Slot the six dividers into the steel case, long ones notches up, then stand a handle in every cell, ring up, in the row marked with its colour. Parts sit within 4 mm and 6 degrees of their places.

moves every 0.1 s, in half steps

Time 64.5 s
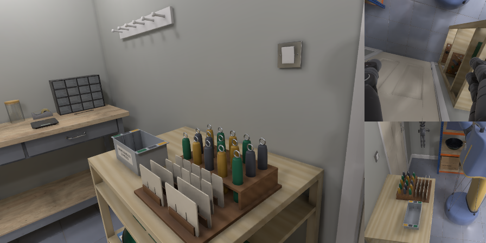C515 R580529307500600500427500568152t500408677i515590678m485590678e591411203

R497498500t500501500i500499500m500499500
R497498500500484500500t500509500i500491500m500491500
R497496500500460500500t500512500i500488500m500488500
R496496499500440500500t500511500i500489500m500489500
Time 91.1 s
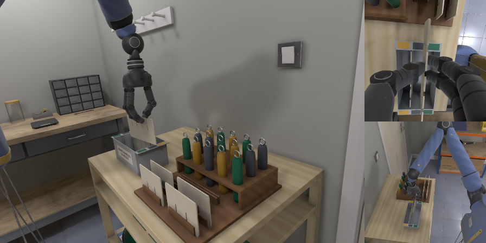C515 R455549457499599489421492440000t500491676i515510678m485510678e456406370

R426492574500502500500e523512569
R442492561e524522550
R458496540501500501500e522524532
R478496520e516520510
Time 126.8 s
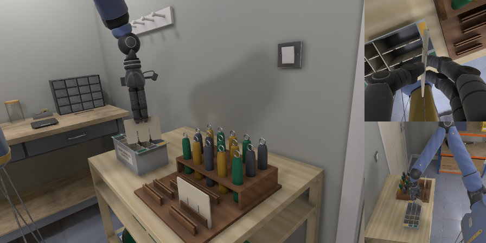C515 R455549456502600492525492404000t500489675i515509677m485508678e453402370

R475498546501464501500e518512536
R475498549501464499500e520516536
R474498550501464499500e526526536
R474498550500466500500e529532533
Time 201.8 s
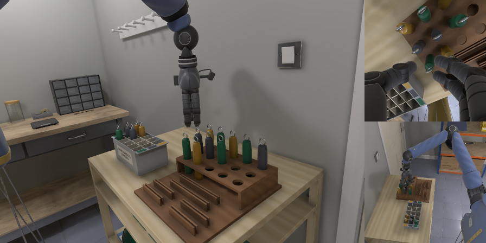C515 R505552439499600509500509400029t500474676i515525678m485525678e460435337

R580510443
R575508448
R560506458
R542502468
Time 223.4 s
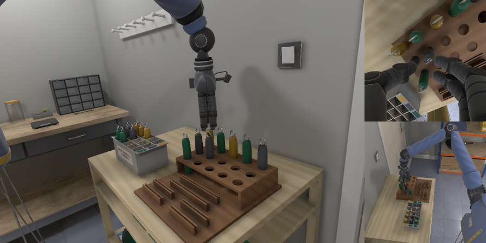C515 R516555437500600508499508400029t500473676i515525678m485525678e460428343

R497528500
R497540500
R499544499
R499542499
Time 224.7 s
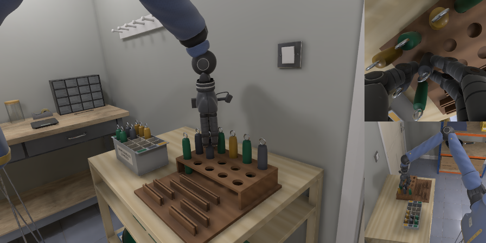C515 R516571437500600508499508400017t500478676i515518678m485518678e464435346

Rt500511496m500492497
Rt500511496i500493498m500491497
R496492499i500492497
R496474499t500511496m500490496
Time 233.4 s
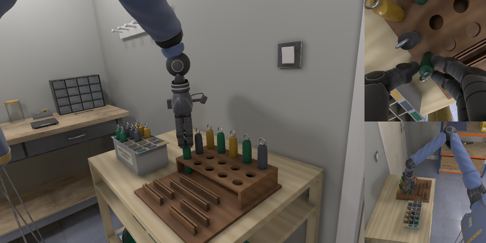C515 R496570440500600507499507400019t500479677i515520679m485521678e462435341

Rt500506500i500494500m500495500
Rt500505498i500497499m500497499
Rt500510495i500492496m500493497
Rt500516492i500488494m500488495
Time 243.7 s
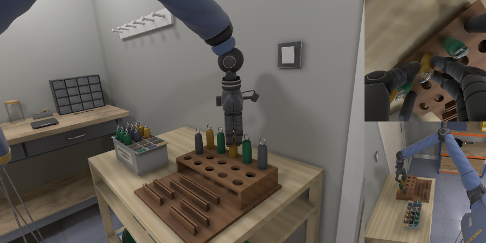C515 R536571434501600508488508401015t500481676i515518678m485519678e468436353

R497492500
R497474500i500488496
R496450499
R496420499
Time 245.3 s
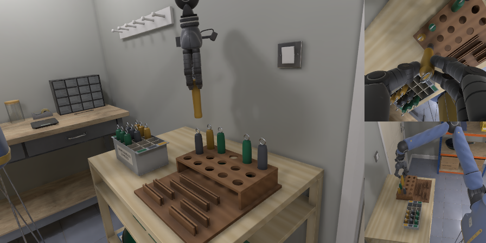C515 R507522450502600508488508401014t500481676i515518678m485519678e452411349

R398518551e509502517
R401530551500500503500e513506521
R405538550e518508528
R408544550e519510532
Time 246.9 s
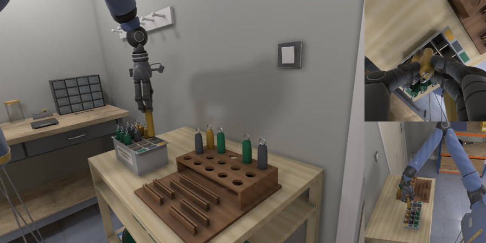C515 R461544475500600507491507401014t500482676i515518678m485519678e459410370

R497538500
R497546500500498500500
R496552499
R497560500
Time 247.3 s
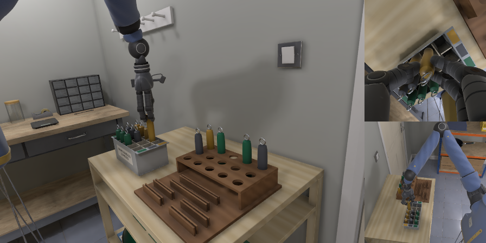C515 R461555475499600507493507400014t500482676i515518678m485519678e462415374

R497566500e529542516
R497560500e527542515
R499546499
R496532499
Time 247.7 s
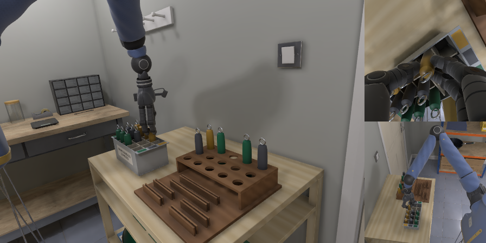C515 R461568475499600507493507400014t500482676i515518678m485519678e467421378

R494522500t500512495i500491497m500489496
Rt500504499i500497499m500496499
R497500500t500499500i500501500m500501500
Rt500498500i500502500m500502500
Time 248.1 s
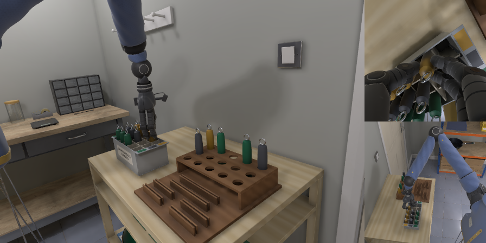C515 R460572475500600507493507400016t500480677i515519678m485520678e468423379

Rt500497500i500503500m500504500
Rt500496500i500505500m500504500
Rm500504500
R497496500i500502500m500502500
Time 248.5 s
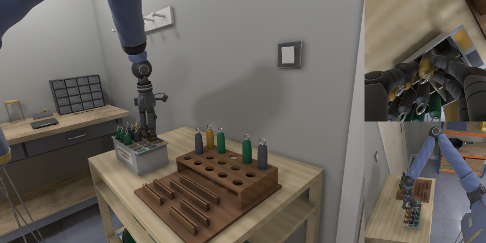C515 R461572475500600507493507400024t500477677i515522678m485524678e468423379

Rt500499500i500501500
Rt500499500
Rm500499500
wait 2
R497478500
R497456500t500498500i500502501m500501500
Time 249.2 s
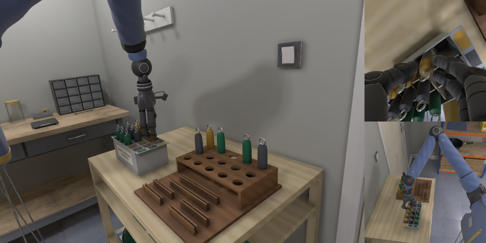C515 R461569475500600507493507400027t500475677i515524678m485524678e468422379

R497432500
R496414499t500499500i500501500
R499408499e474470467
R504414496e477476466
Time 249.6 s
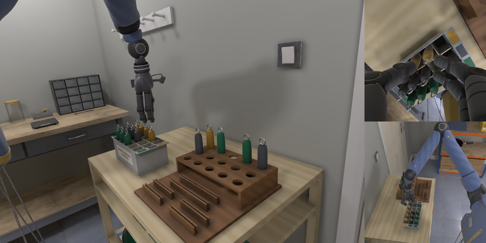C515 R461551474500600508493508401029t500473677i515525678m485525679e462415372

R522438485
R545460477
R564488462500498500500
R578504456500496500500
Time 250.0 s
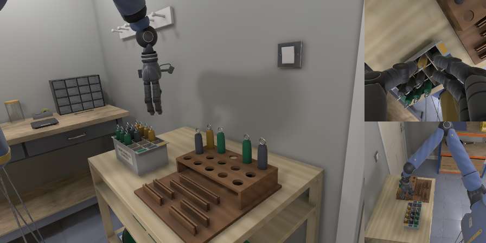C515 R472545468499600508494508400029t500473677i515525678m485525679e459414363

R583516452
R581520453500498497500e509536464
R580520452500496497500e511538466
R581520450e509534473
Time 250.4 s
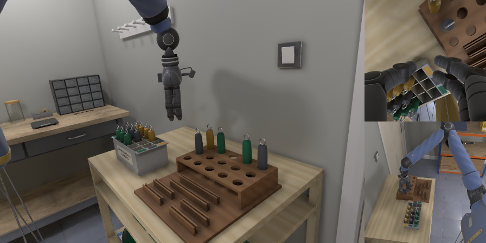C515 R491550457499600508497508400029t500473677i515525678m485525679e461421354

R578518453500498497500e507526479
R573518456e507526484
R557514466500498497500e507520490
R539510477e506514497
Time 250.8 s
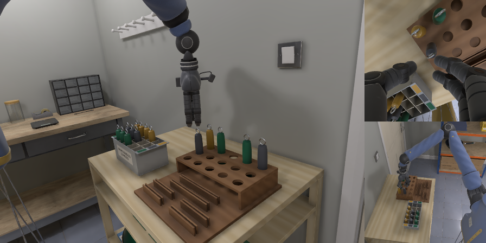C515 R506554449499600509498509400029t500473677i515525678m485525679e461425350

R520502488e504508501
Re504506501
hold
hold
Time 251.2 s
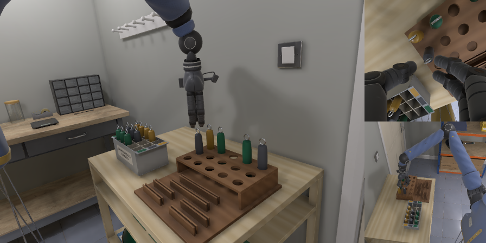C515 R507555448499600509498509400029t500473677i515525678m485525679e462426349

R497512500
R499528501
R499538501
R499542501
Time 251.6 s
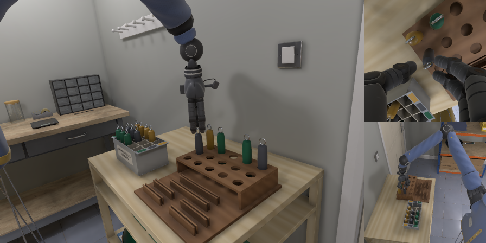C515 R507562448499600508498508400029t500473677i515525678m485525679e463428351

R497542500
R497536500t500505500i500496500m500495500
R496528499t500506500i500495500m500494500
R496520501t500506500m500494500
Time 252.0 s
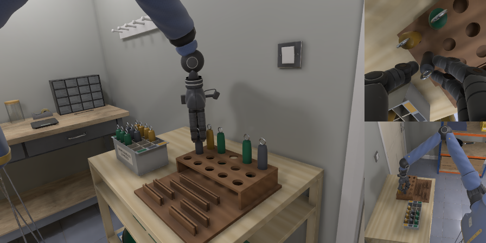C515 R507570448499600508498508400021t500478677i515521678m485521679e466431353

R497508500t500506500i500495500m500494500
R497500500t500503500i500495500m500498500
Rt500506498i500496499m500495498
Rt500512495i500492497m500490496
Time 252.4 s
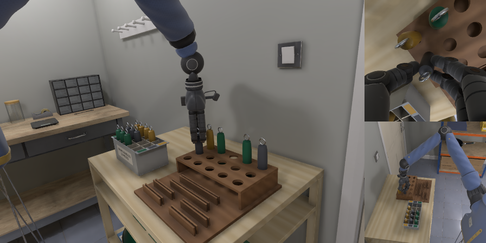C515 R507571448500600508498508400017t500479677i515519679m485519679e466432353

R497498500499500499500t500517492i500488495m500486494
Rm500487495
Rt500517493i500488496m500486495
hold
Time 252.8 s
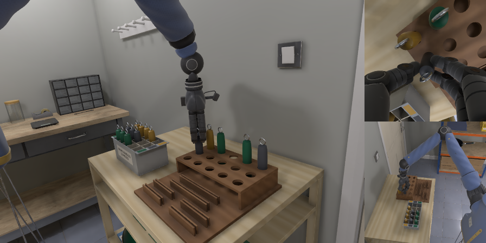C515 R507571448500600508498508400015t500481676i515518678m485518678e466431354

R497492500
R497476500
R497454500e493496487
R496428499
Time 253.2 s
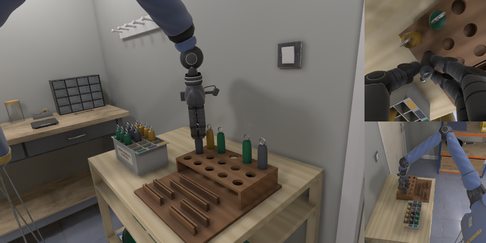C515 R507565448500600508498508400015t500481676i515518678m485519678e465430352

R494406500
R492396503
R483396506
R459412514
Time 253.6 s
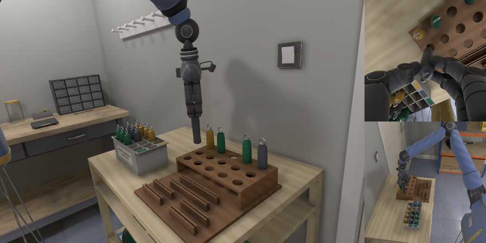C515 R505543449501600508498508400014t500482676i515518678m485519678e459421349

R435432521
R416458527e492484500
R404478533
R399496533499500501500
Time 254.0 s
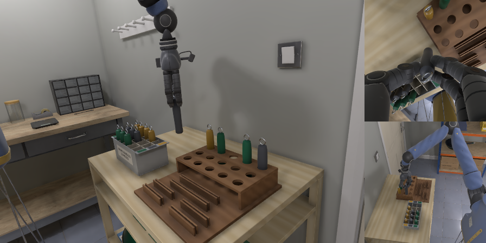C515 R487536455501600508498508400014t500482676i515518678m485519678e455416348

R396506536
R396510536
R397512534
R402512533500500503500e509496534
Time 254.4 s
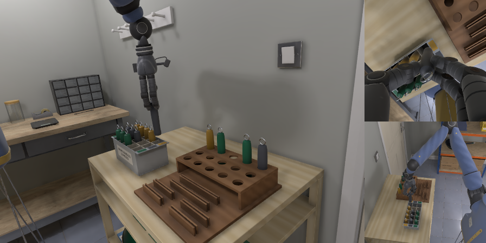C515 R466539463501600507498507400014t500482676i515518678m485519678e455412355

R409512531e509496537
R424510524500500503500e506496531
R445506517e503498520
R469502509e504504507
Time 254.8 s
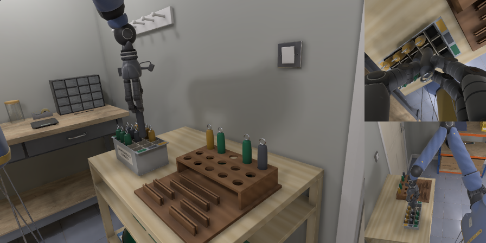C515 R452541468500600506498506400014t500482676i515518678m485519678e456409363

Re506510497
hold
hold
R497510500499498501500
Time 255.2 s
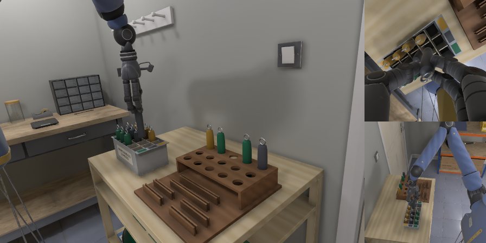C515 R451542468500600507498507400014t500482676i515518678m485519678e456409363

R497526500497496500500t500515494i500487495m500485494
R499536501
R496538501500498500500
R497544500
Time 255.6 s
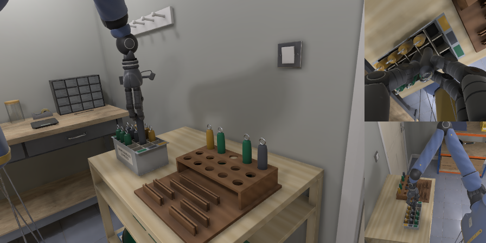C515 R451550468499600505500505400014t500481676i515518678m485519678e459411367

R496552499
R497560500e527538518
R497566500e530542521
R497560500e526538519
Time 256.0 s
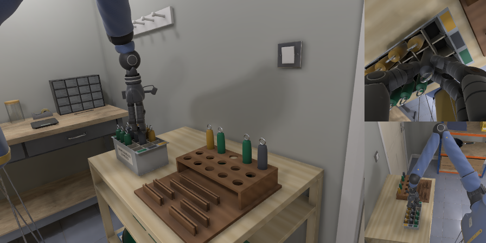C515 R451564468499600505500505400014t500481676i515518678m485519678e464418372

R497546500e520532514
R496532499
R496520499t500512496i500490497m500489496
R496510499t500504499i500497499m500496499
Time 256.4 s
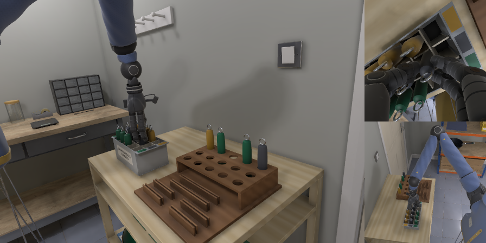C515 R451571468499600506500506400015t500481676i515518678m485519678e467422376

Rt500499500i500501500m500501500
Rt500498500i500502500m500502500
Rt500497500i500503500m500503500
Rt500496500i500504500m500504500
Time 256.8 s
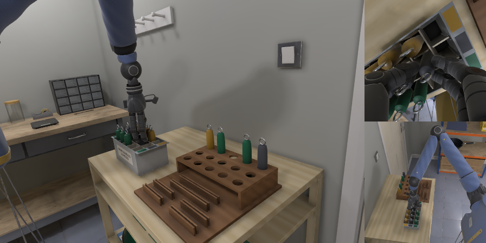C515 R451572468499600506500506400020t500478677i515521678m485521678e467422376

Ri500504500m500504500
hold
hold
Rt500499500
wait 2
R497478500
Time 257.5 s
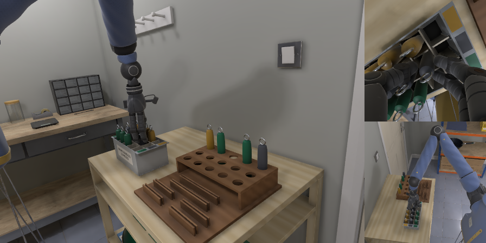C515 R451572468499600506500506400027t500475677i515524678m485525678e467422376

R497454500t500498500i500501500m500501500
R497428500
R497412500
R499406499e470468462
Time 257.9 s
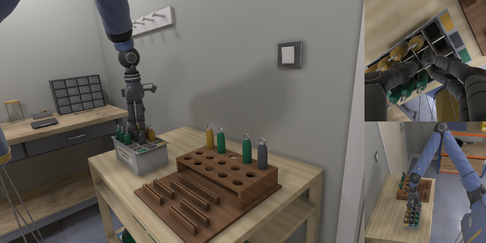C515 R452561468499600506500506400029t500473677i515525678m485525678e462415370

R506414497e474476464
R531438491e482490464
R559460485e491504463
R579484479e502520466
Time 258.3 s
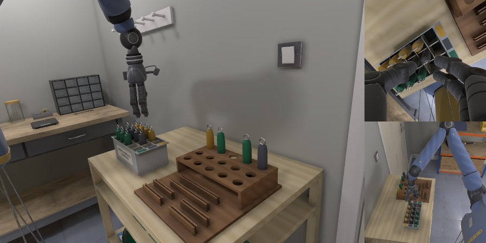C515 R459544466499600506500506400030t500473677i515525678m485526678e457412361

R590502473500502500500
R593510473
R594512471
R594512471500500497500
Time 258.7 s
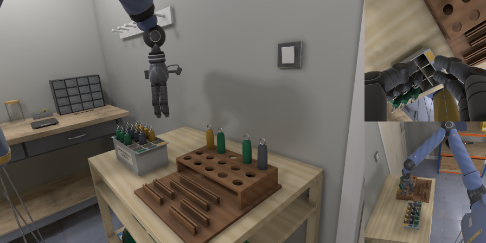C515 R479546460498600507500507400030t500473677i515525678m485526678e459417355

R593512473
R594512471501502496500
R597514471e513526496
R597514471e516526501
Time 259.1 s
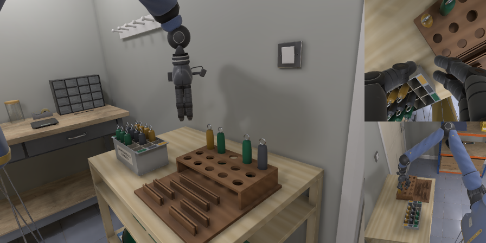C515 R501550453499600508499508400030t500473677i515525678m485526678e461421353

R594514471
R591512474
R584510476
R566508480
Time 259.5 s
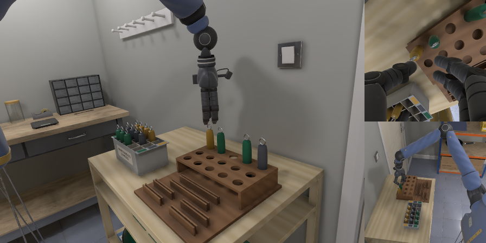C515 R521553447499600507499507400030t500473677i515525678m485526678e463424357

R546504486503500497500
R523500494
R506496497500502497500
hold
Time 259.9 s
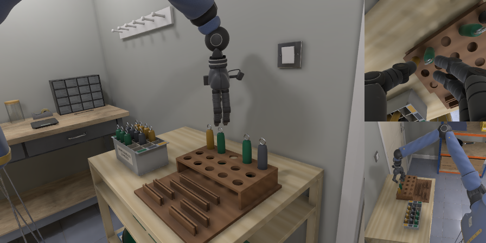C515 R528554445499600508498508400030t500473677i515525678m485526678e464425357

hold
hold
hold
R496512499
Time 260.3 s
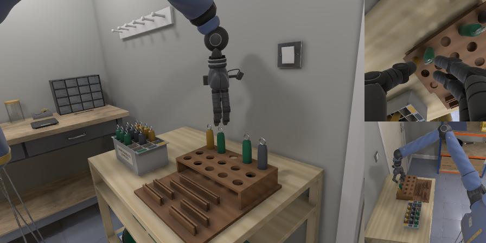C515 R528554445500600508498508400030t500473677i515525678m485526678e464425358

R496528499
R496540499
R496544499e518534504
R497542500
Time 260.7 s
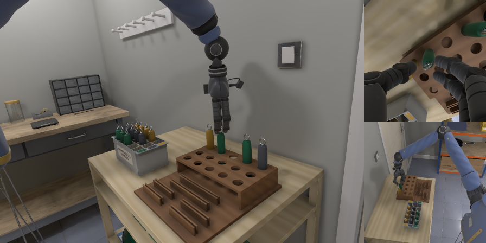C515 R528563445500600508498508400030t500473677i515525678m485526678e466429358

R497538500t500504500i500496500m500495500
R497528500t500505500i500495500m500494500
R496520499t500505500m500494500
R496510499t500505500i500495500m500494500
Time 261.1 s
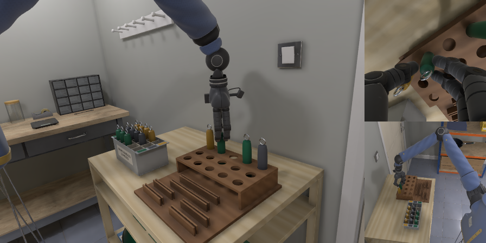C515 R528570445500600508498508400021t500477677i515521678m485521679e468432359

R497500500t500505500i500495500m500494500
Rt500501500i500499500m500498500
Rt500507497i500496498m500495497
Rt500513494i500491496m500490495
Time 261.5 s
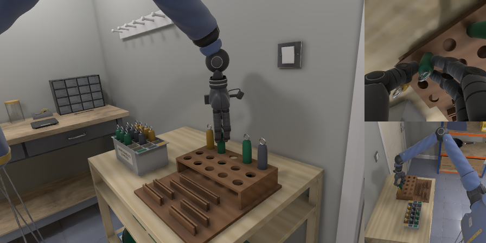C515 R528571445500600508498508400018t500479677i515519678m485518679e468433359

Rt500517492i500488495m500487494
Rt500516493
Rt500515494i500488496
hold
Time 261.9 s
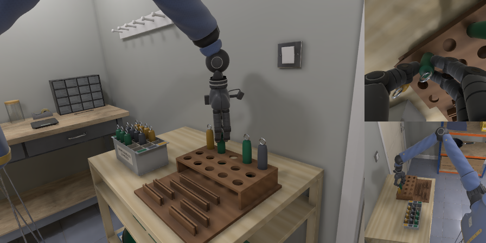C515 R528571445500600508498508400015t500481676i515518677m485518678e469433359

hold
R496494501
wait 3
R497472500
R497448500
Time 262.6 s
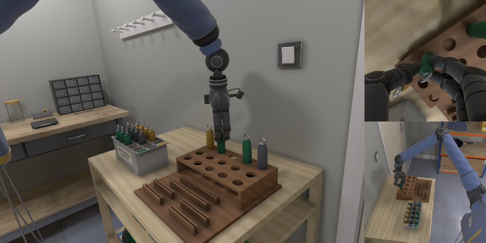C515 R528569445500600508498508400015t500481676i515518677m485518678e468432359

R496420501
R494400500
R494388500e477462492
R489388500e477464492
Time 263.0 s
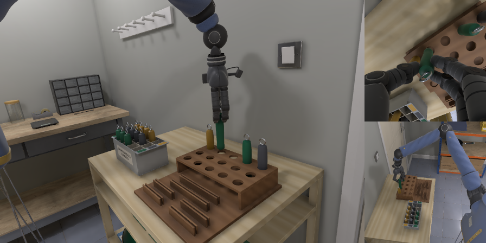C515 R527550445501600508498508400015t500481676i515518677m485518678e463423356

R466400503
R441414510
R417436514
R400456517499498501500
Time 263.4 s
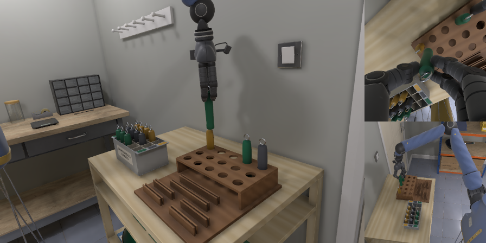C515 R516532447501600508498508400015t500481676i515518677m485518678e456415351

R390476519
R390488519
R389494518e494504486
R389496521e497504492
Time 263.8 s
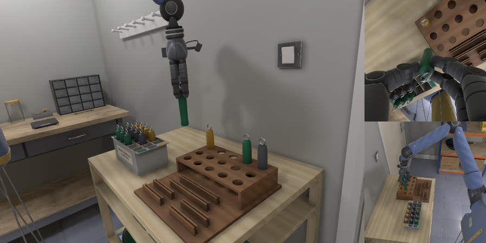C515 R493528452501600508499508400015t500481676i515518677m485518678e452413346

R386498521497498503500e499500496
R387498519e499496501
R387498519
R387498519
